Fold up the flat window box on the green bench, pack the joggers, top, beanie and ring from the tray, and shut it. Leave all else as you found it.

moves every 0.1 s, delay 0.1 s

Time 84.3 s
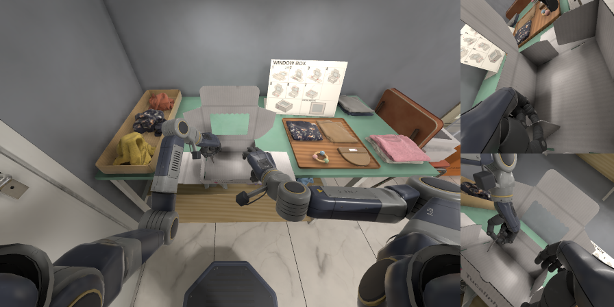C549 R516619332489587549481450584066t515507624i521588625m504587625r487588622l473588610e606591283 L479638366495599512411501454000t518463606i519450607m506455563r490457556l478458551e447624285 E500549

R496529506511505502500
R496517514507502500500
R498501517503500500500
R500493517
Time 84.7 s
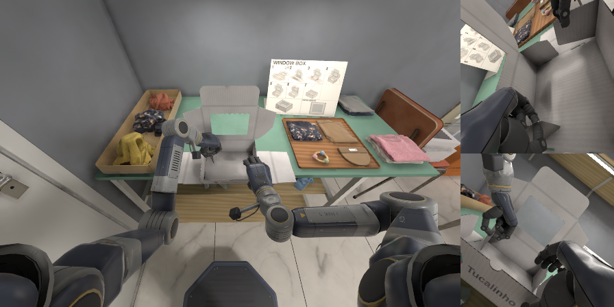C549 R516627336490579561487439578066t515507624i521588625m504587625r487588622l473588610e603596283 L479638366495599512411501454000t518463606i519450607m506455563r490457556l478458551e447624285 E500549

R500494513
R500499501
R503503490t501500500
R517505487e515491487
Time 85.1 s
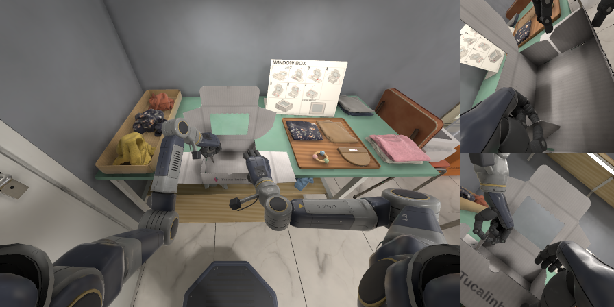C549 R516626339490579561487438578067t515506624i521588625m504587625r487588622l473588610e604596283 L479638366495599512411501454000t518463606i519450607m506455563r490457556l478458551e447624285 E500549

R532506489e527479477
R541507491e533472468
R542506493e530471465
R534505495e522475471
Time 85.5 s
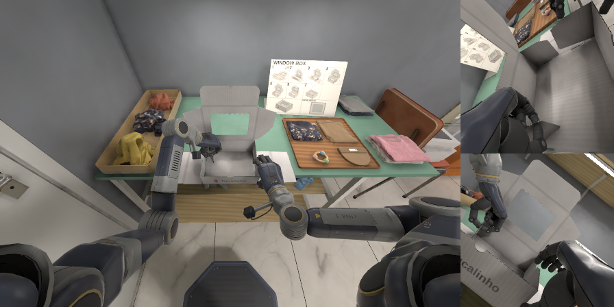C549 R530629334490579561487438578067t515506624i521588625m504587625r487588622l473588610e616585270 L479638366495599512411501454000t518463606i519450607m506455563r490457556l478458551e447624285 E500549

R524504496
R513502497
hold
Lt500485492i503515489
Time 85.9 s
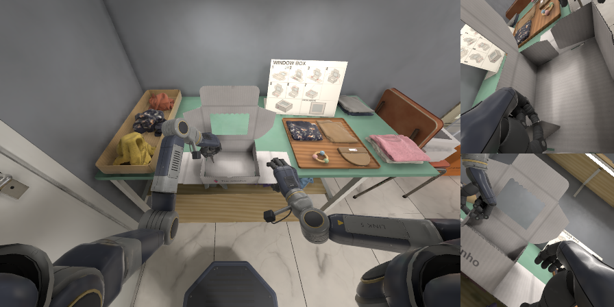C549 R539630333489579561487438578067t515506624i521588625m504587625r487588622l473588610e620580264 L479638366495599512411501454000t518463606i519450607m506455563r490457556l478458551e447624285 E500549

hold
R499500500
hold
Re499509492
Re500524474
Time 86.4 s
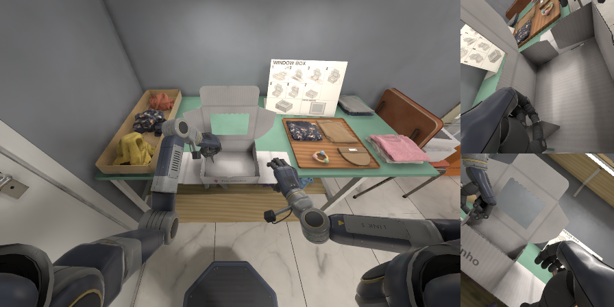C549 R539630333489579561487438578067t515506624i521588625m504587625r487588622l473588610e620582263 L479638366495599512411501454000t518462606i520450607m506455562r490457556l478458551e447624285 E500549

Re498534461
Re493537457
Re488536458
Re484534461
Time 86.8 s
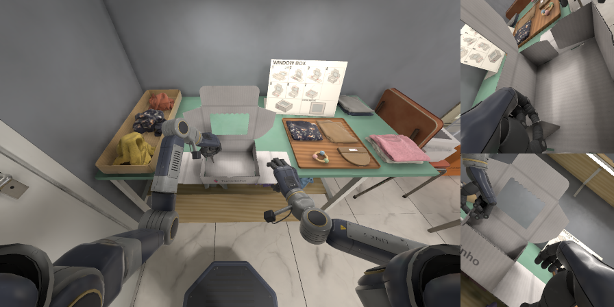C549 R539630333490579561487438578067t515506624i521588625m504587625r487588622l473588610e617597245 L479638366495599512411501454000t518462606i520450607m506455562r490457556l478458551e447624285 E500549

Re480533463
Re477531466
Re475528469
Re473524472
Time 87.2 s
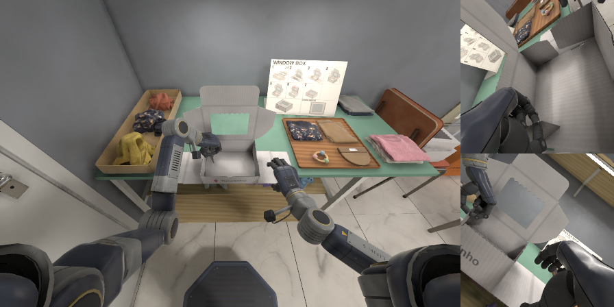C549 R539630333490579561487438578067t515506624i521588625m504587625r487588622l473588610e607610230 L479638366495599512411501454000t518462606i520450607m506455562r490457556l478458551e447624286 E500549

Re478517480
hold
hold
R510504500t500498500i500502500m500503500r500503500l500504499e508491498
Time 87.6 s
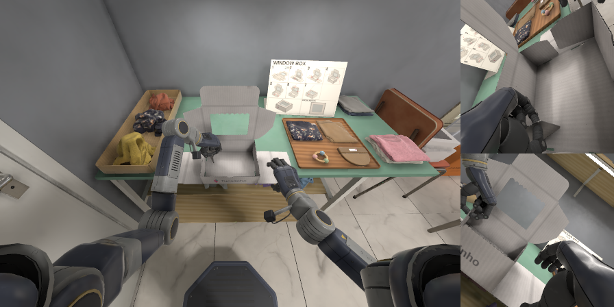C549 R539630333490579561487438578067t515506624i521588625m504587625r487588622l473588610e602615225 L479638367495599512411501454000t518462606i520450607m506455562r490457556l478458551e447624286 E500549

R522509501t500497500i500503500e516481494
R533513501i500502500l500503499e520473491
R538517502e517474489
R533524506e506488491
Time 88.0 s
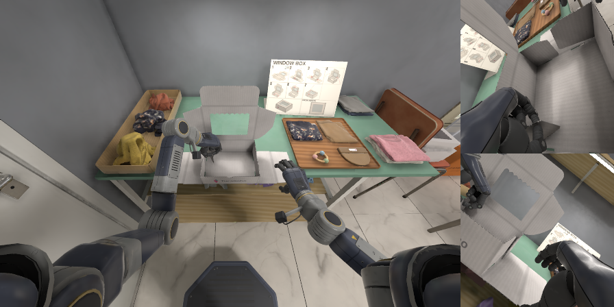C549 R552636334490579561487438578072t515503624i521590625m504590625r487591622l473592608e609605221 L479638367495599512411501454000t518462606i520450607m506455562r490457556l478458551e447624286 E500549

R523528510e499501498
R512525514e498507509
R505519518e500508519
R501510522
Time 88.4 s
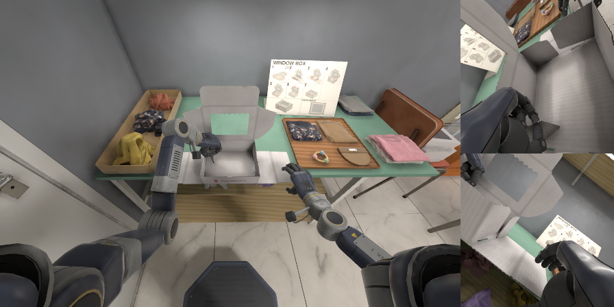C549 R559647340489579561487438578072t515503624i521590625m504590625r487591622l473592608e609607224 L479638367495599512411501454000t518462606i520450607m506455562r490457556l478458551e447624286 E500549

R499501524
R499489519
R499478513
R499469506
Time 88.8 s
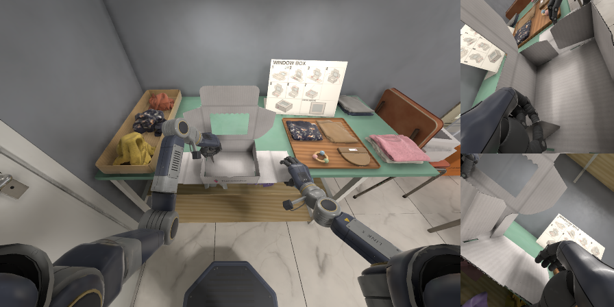C549 R559643349489579560487439578073t515502624i521590625m504590625r487591622l473592608e613603235 L479638366495599512411501454000t518462606i520450607m506455562r490457556l478458551e447624285 E500549

R498464502
R496463501t499502500
R493464501
R490464501500502499500
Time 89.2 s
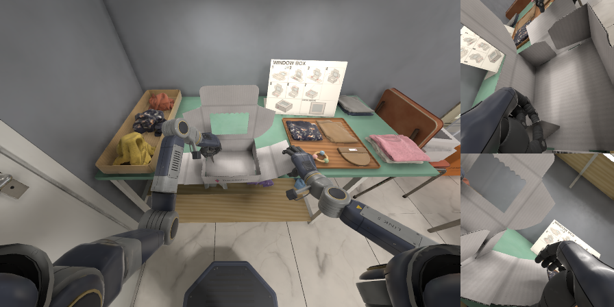C549 R557627350489579561487438578073t515503624i521590625m504590625r487591622l473592608e620589243 L479638366495599512411501454000t518462606i520450607m506455562r490457556l478458551e447624286 E500549

R487465501500503500500
R481468502500503500500
R477471502500503500500e499484535
R474473501500503499500e494488539
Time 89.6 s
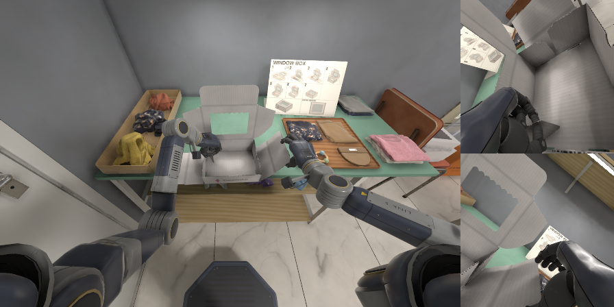C549 R550614350492579561491439579073t514503624i521590625m504590625r487591622l473592608e622580255 L479638366495599512411501454000t518462606i520450607m506455562r490457556l478458551e447624286 E500549

R473475501500504500500t501502501e491493540
R472481501501503500500e487499539
R473487501501502500500e485502536
R474491500500502500500
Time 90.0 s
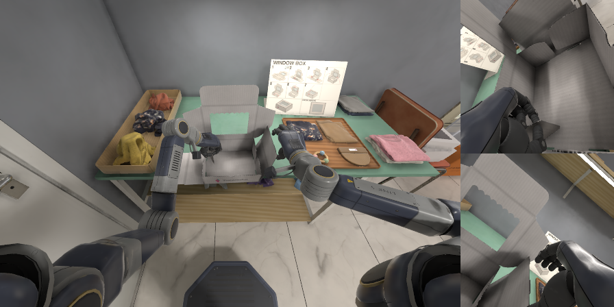C549 R539605351495579562494438578071t515504625i521590625m504590625r487591622l473592608e617579272 L479638366495599512411501454000t518462606i520450607m506455562r490457556l478458551e447624285 E500549

R474492500
R476493500500502500500
R480494500
R488496500t501500499
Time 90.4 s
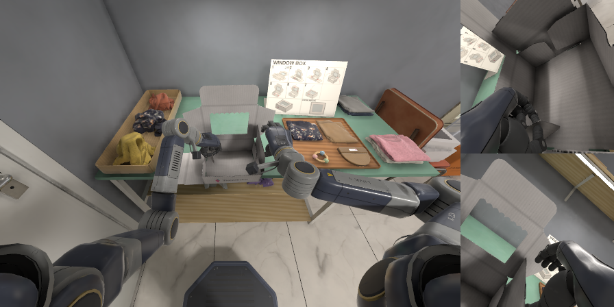C549 R529602351496579561496439579071t515504625i521590625m504590625r487591622l473592608e610581284 L479638366495599512411501454000t518462606i520450607m506455562r490457556l478458551e447624285 E500549

R495498500
hold
Rt502499500
hold
hold
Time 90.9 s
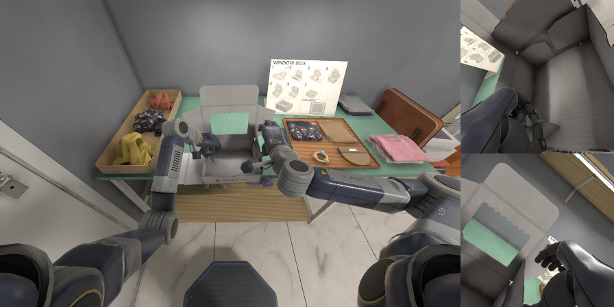C549 R528602351497579561496439579071t515504624i521590625m504590625r487591622l473592608e609582285 L479638366495599512411501454000t518462606i520450607m506455562r490457556l478458551e447624285 E500549

R500500500
R500500501
hold
hold
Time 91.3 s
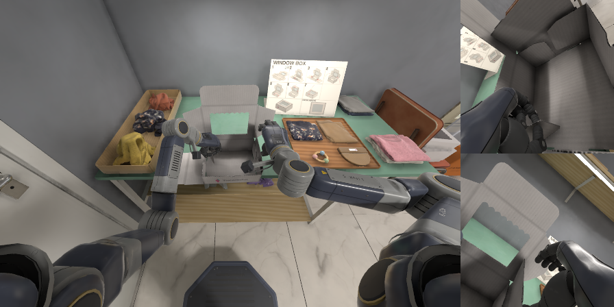C549 R528602352496579561496439579072t516503624i521590625m504590625r487591622l473592608e609582285 L479638366495599512411501454000t518462606i520450607m506455562r490457556l478458551e447624285 E500549

hold
R491505503t500499500e493500509
R483511506
R482516505497500499500
R485518503493500499500
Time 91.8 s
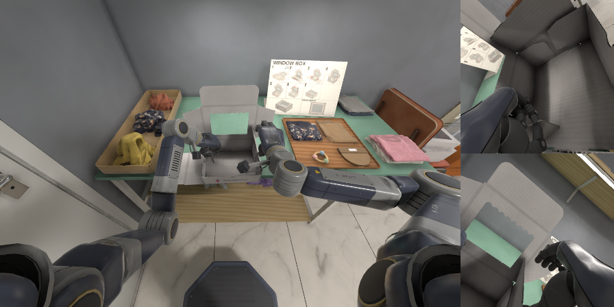C549 R524605354497579561496439579072t514503624i521590625m504590625r487591622l473592608e604584290 L479638366495599512411501454000t518462606i520450607m506455562r490457556l478458551e447624285 E500549

R488516502492501499500
R491514501492503499500t502500501
R494512500492503498500e488499512
R495510500491503497500t502498500
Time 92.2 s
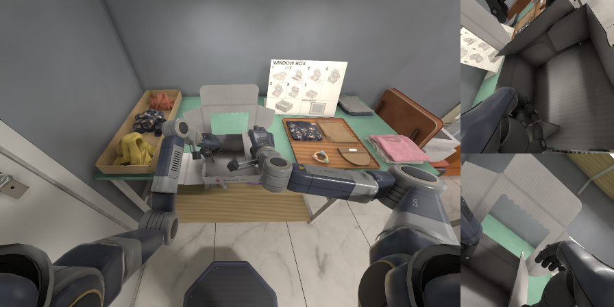C549 R520612354500586551497449586070t514505625i521590625m504590625r487591622l473592608e599585295 L479638366495599512411501454000t518462606i520450607m506455562r490457556l478458551e447624285 E500549

R495508501491503497500
R495508501492502498500
R497508501492503498500t502496500
R498508500492503498500t502496500
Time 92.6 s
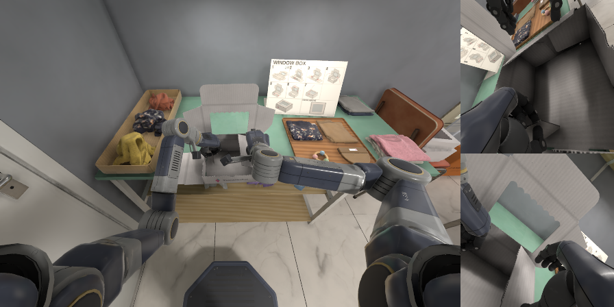C549 R518616354505592539499461592070t515505625i521590625m504590625r487591622l473592608e594584299 L479638366495599512411501454000t518462606i520450607m506455562r490457556l478458551e447624285 E500549

R498508501492503498500t502495500
R499508501491503498500
R499508501491502498500e492496506
R499508500492502498500e493496506
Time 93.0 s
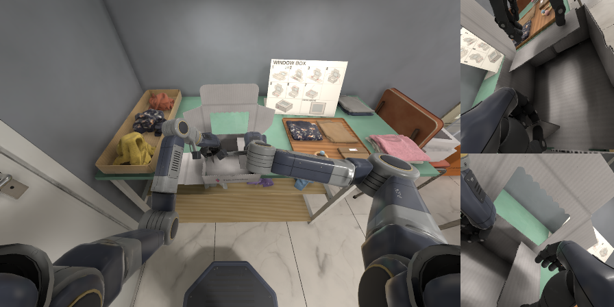C549 R518620354509596526502474596071t515504625i521590625m504590625r487591622l473592608e590583302 L479638366495599512411501454000t518462606i520450607m506455562r490457556l478458551e447624285 E500549

R499508500492503498500t501496499
R499507501491502498500
R499505502491501499500
R500505502492502499500
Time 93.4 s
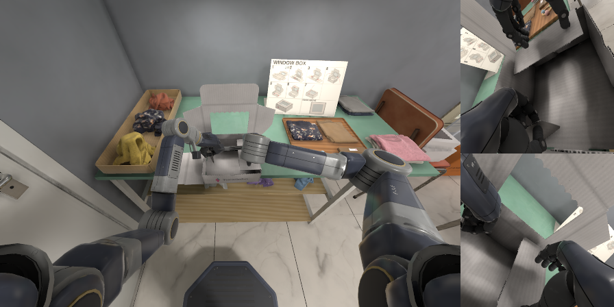C549 R518623354512599512504487599074t516502624i521590625m504590625r487591622l473592608e587582304 L479638366495599512411501454000t518462606i520450607m506455562r490457556l478458551e447624285 E500549

R500505501492501498500
R500504501493501498500t500499500
Rt500499500
Rt499500500
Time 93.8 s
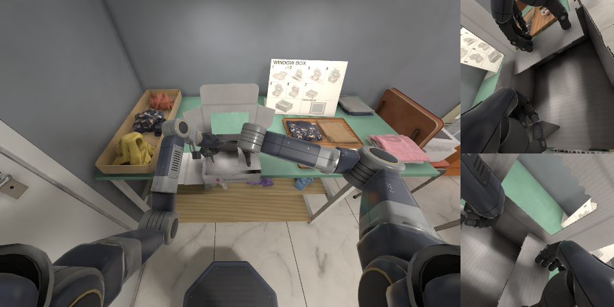C549 R518624355514599501506498600074t516501624i521590625m504590625r487591622l473592608e585582306 L479638366495599512411501454000t518462606i520450607m506455562r490457556l478458551e447624285 E500549

R500501500500500500500t499502500
hold
hold
R502500501499496500500t500506500i500496500m500496500r500496500l500496501
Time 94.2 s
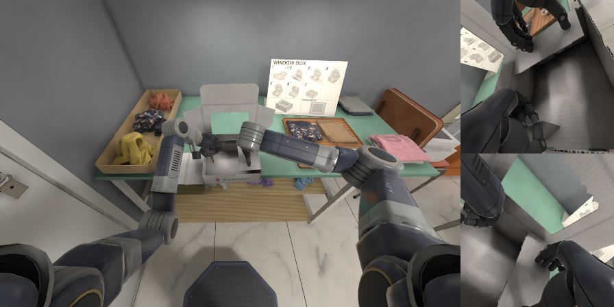C549 R518624355514599501506498600073t515502624i521590625m504590625r487591622l473592608e584582306 L479638366495599512411501454000t518462606i520450607m506455562r490457556l478458551e447624285 E500549

R503499503497492499500t500514500i500488500m500488500r500488500l500488501
R503498504496488498500t500513500i500488500m500488500r500488500l500487500e509494497
R504498504495486498500t500501500i500493500m500494500r500494500l500497500e509492497
R504498504494484498500t500507500i500497500r500496500l500498500e508493497
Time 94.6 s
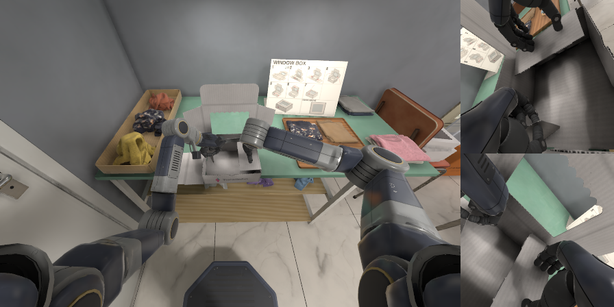C549 R519624356516599499492503600050t515515624i521580625m504579625r487579622l473579609e588580304 L479638366495599512411501454000t518462606i520450607m506455562r490457556l478458551e447624285 E500549

R504498505495483498500t501517497i500492499m500497499r500497500e507494497
R503499505497483497500t502528494i500487498m500494499
R503500505498482497500t502525494i500486498m500491499
R503500504500482497500t499488503i500503501m500500501
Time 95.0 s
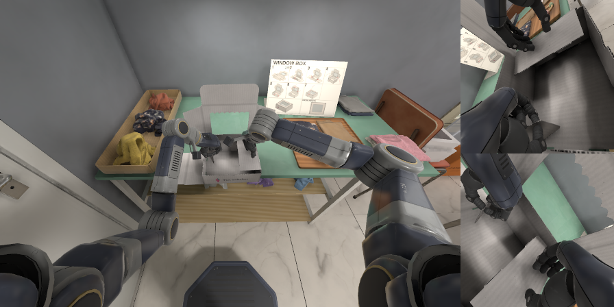C549 R521624358521598497468510594022t516535620i521569624m504574624r487576622l473578609e591578303 L479638366495599512411501454000t518462606i520450607m506455562r490457556l478458551e447624285 E500549

R503499504501482497500t498479505i500510502
R503499504501482497500i500512502
R503500504501483497500i500508501
R502500503501483496500i500506500e505495498
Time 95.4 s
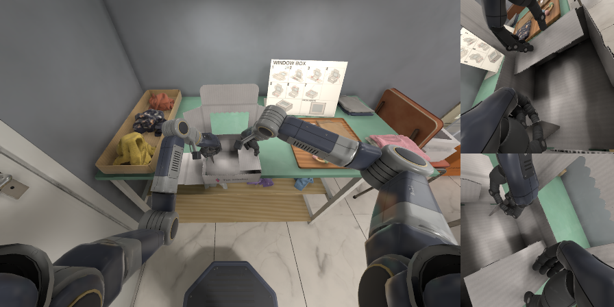C549 R522623361525597504444511582041t515520624i521576625m504575625r487576622l473578609e594577301 L479638366495599512411501454000t518462606i520450607m506455562r490457556l478458551e447624285 E500549

R502500502501482496500i500504500
R503500502502482497500
R503501502504483498500i500501500
R503501502505483498500i500499500
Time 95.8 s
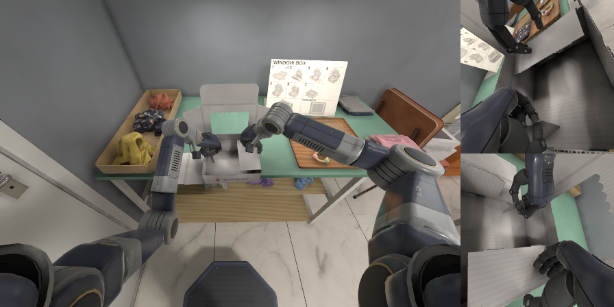C549 R523623362528595514425513565044t515518624i521579625m504575625r487576622l473578609e597576299 L479638366495599512411501454000t518462606i520450607m506455562r490457556l478458551e447624285 E500549

R502501502505483497500
R502500502505483497500i500498500e507500494
R502500502506483498500i500497500
R502501502506483499500
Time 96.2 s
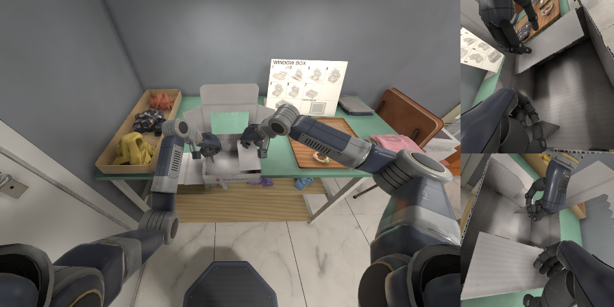C549 R524623364526592528411511544044t515518624i521578625m504575625r487576622l473578609e600577296 L479638366495599512411501454000t518462606i520450607m506455562r490457556l478458551e447624285 E500549

R502501501506483499500i501497500
R502501502507483500500i501497500
R502501502508483502500e509507489
R502501501508484502500i500498500
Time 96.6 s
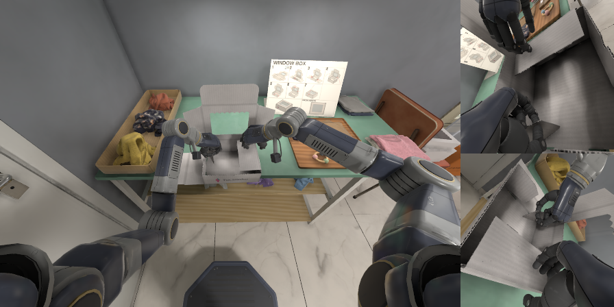C549 R525623365516589543402508521042t515518624i521576625m504575625r487576622l473578609e603581292 L479638366495599512411501454000t518462606i520450607m506455562r490457556l478458551e447624285 E500549

R502501502507484502500i500498500
R501501502507484502500
R501501502507486502500
R501501501505489501500
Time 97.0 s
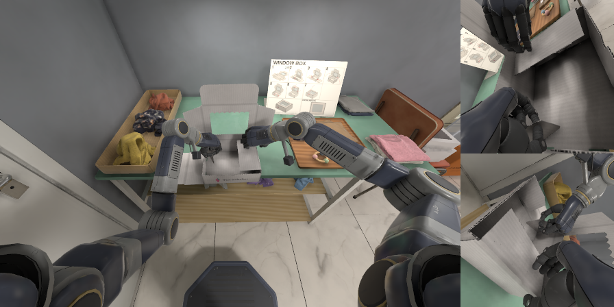C549 R525623367502583555400503498042t515518624i521574625m504575625r487576622l473578609e605586288 L479638366495599512411501454000t518462606i520450607m506455562r490457556l478458551e447624285 E500549

R501501501504492501500
R500501501502496500500i499500500
hold
hold
